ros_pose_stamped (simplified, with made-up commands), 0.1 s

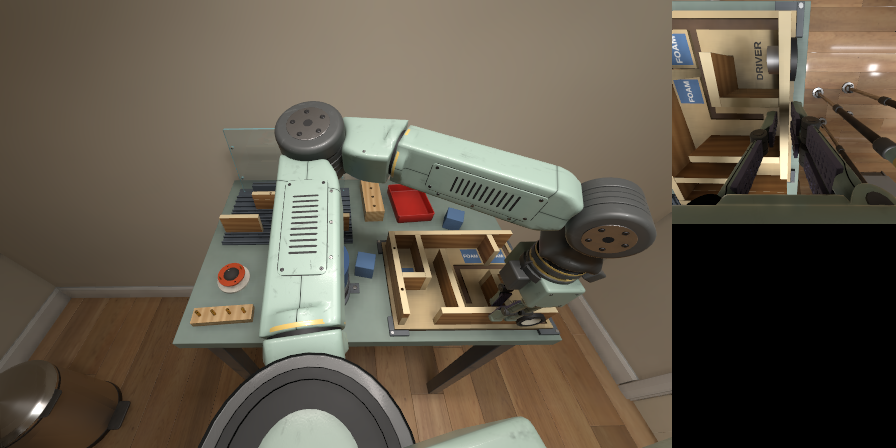R 359 -363 79, 1 -1 -100, -97 23 -1, 17. Base. Head -14 49. Camera 232 -19 543, 64 -16 -75, -24 -97 0
pose: {position: {x: 0.3589, y: -0.3634, z: 0.0787}, orientation: {x: -0.621, y: 0.784, z: -0.009, w: 0.001}}
gripper: {position: 0.0166}
base: {forward: 0.0000, left: 0.0000, turn_left: 0.000}
head: {pan: -0.240, tilt: 0.850}

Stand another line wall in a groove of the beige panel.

pose: {position: {x: 0.3678, y: -0.3563, z: 0.1127}, orientation: {x: -0.621, y: 0.784, z: -0.008, w: 0.001}}
base: {forward: -0.0002, left: 0.0000, turn_left: 0.000}
head: {pan: -0.239, tilt: 0.850}
